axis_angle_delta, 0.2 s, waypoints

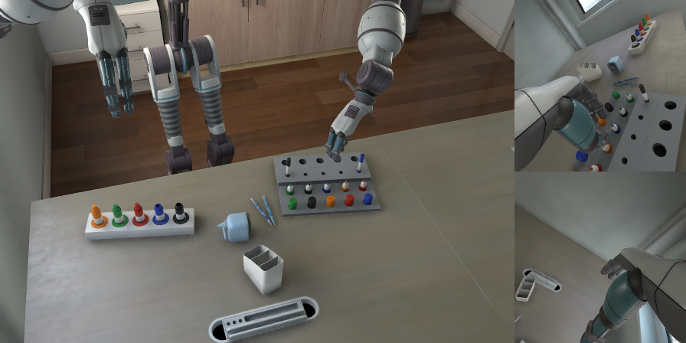R 731 -338 1368, 0 0 -100, 99 -17 0, 119, tips 21 -14 152, 30 130 154, 6 130 155. L 648 282 900, 3 -7 -100, -53 85 -7, 23, tips 21 -36 153, 33 -80 155, 9 -80 155. Camera 1579 -429 1932, -64 30 -70, 41 91 1

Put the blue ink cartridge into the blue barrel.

right position: 0.0 0.0 0.0
left position: 0.7 5.8 -0.4; rotation: 0.90 0.44 0.05 0.2; gripper: 2.3; thumb: 0.0 0.0 0.0; index: -0.1 0.0 0.0; middle: 0.0 0.0 0.0
